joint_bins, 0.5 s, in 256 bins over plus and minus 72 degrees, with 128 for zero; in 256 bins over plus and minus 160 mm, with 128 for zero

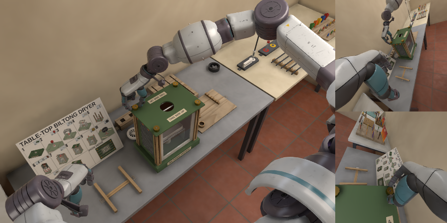R joints 108 16 -118 79 108 -31 -5, 760 122 300, -1 -1 -100, 50 87 -1, 15, tips 16 32 153, 28 81 155, 9 56 87. L joints 55 105 -50 114 122 -54 -41, 457 520 439, 0 0 -100, -70 71 0, 77, tips 21 -9 154, 30 -106 155, 6 -107 154. Torso joints 563. Base. Camera 11 572 1241, 50 -43 -75, -65 -76 0

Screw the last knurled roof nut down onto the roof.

128 128 128 128 128 128 128 0 128 141 127 129 115 126 128 128 128 128 128 128 128 128 128 128 164 128 128 128 128 128 128 128 128 128 128 128 128 128
